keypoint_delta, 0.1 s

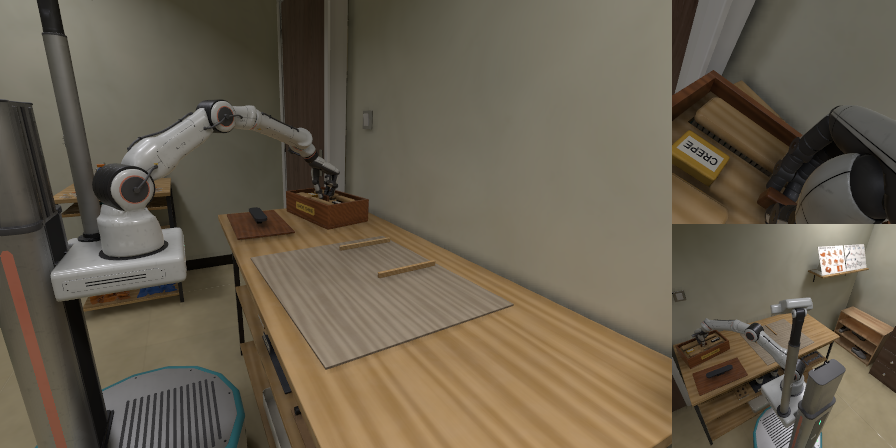R -53 337 1575, 0 100 2, 80 -2 60, 8, tips 20 51 176, 32 81 178, 8 81 177, -15 61 80, -31 59 72. Base. Camera 440, 0 29 96, 100 -1 0

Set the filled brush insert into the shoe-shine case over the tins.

R499506500507501504494501495t503528489i498485494m499486493r500500500l501500500 B500500500
